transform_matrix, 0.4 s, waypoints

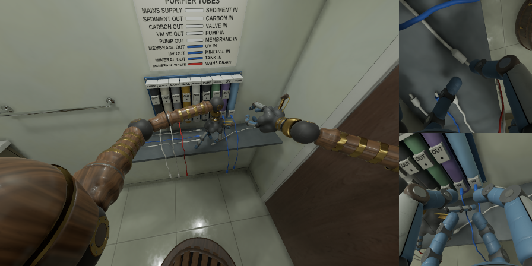R 760 -106 1160, 78 50 -36, -9 -49 -87, 40, tips 0 -30 179, 30 0 179, 0 30 179, -30 0 179. L 760 96 905, 0 0 -100, -61 -80 0, 25, tips 0 22 179, 153 0 150, 0 -22 178, -146 0 158. Base. Head 15 44. Camera 117 20 1586, 69 19 -70, 26 -97 0
right matrix: 0.614 -0.085 0.785 0.760 -0.711 -0.491 0.503 -0.106 0.343 -0.867 -0.362 1.160; gripper: 0.040; thumb: 0.000 -0.030 0.179; index: 0.030 0.000 0.179; middle: 0.000 0.030 0.179; ring: -0.030 0.000 0.179
left matrix: 0.795 -0.606 -0.001 0.760 -0.606 -0.795 0.000 0.096 -0.001 0.001 -1.000 0.905; gripper: 0.025; thumb: 0.000 0.022 0.179; index: 0.153 0.000 0.150; middle: 0.000 -0.022 0.178; ring: -0.146 0.000 0.158
base: 0.000 0.000 0.000
head: 0.263 0.766

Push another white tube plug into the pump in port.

right matrix: 0.614 -0.085 0.785 0.760 -0.711 -0.491 0.503 -0.106 0.342 -0.867 -0.362 1.159
left matrix: 0.798 -0.603 -0.005 0.764 -0.603 -0.798 0.003 0.092 -0.006 0.001 -1.000 0.865; gripper: 0.024; index: 0.157 0.000 0.143; middle: 0.000 -0.022 0.179
head: 0.261 0.767
